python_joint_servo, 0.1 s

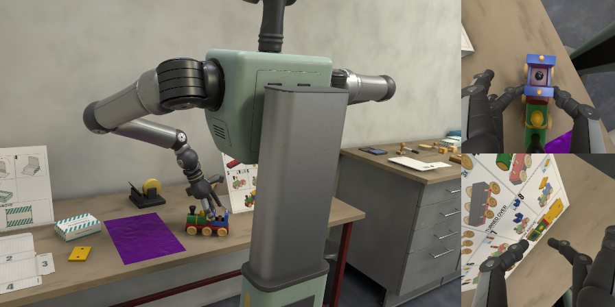R joints 98 84 -120 128 -62 -36 -95, 423 -439 191, 36 -21 -91, -72 -68 -13, 31, tips 0 -25 145, 23 102 129, 0 24 147, -23 103 129. L joints 67 27 -105 107 -52 -8 132, 333 -17 76, -22 -38 -90, -87 50 0, 37, tips 0 29 144, 23 -78 145, 0 -26 146, -23 -78 145. Torso joints 865. Base. Camera -735 571 669, 82 -50 -28, -50 -86 7
right.servo_j([1.702, 1.474, -2.093, 2.239, -1.086, -0.631, -1.649])
right.gripper.move(0.031)
right.move_thumb(0.000, -0.025, 0.145)
right.move_index(0.023, 0.102, 0.129)
right.move_middle(0.000, 0.024, 0.147)
right.move_ring(-0.023, 0.103, 0.129)
left.servo_j([1.171, 0.476, -1.828, 1.866, -0.905, -0.146, 2.299])
left.gripper.move(0.037)
left.move_thumb(0.000, 0.029, 0.144)
left.move_index(0.023, -0.078, 0.145)
left.move_middle(0.000, -0.026, 0.146)
left.move_ring(-0.023, -0.078, 0.145)
torso.move(0.865)
base.move(0.000, 0.000, 0.000)

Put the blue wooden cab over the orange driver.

right.move_thumb(0.000, -0.025, 0.144)
right.move_middle(0.000, 0.025, 0.147)
left.servo_j([1.168, 0.475, -1.830, 1.860, -0.902, -0.146, 2.292])
left.gripper.move(0.023)
left.move_thumb(0.000, 0.002, 0.134)
left.move_middle(0.000, 0.012, 0.129)
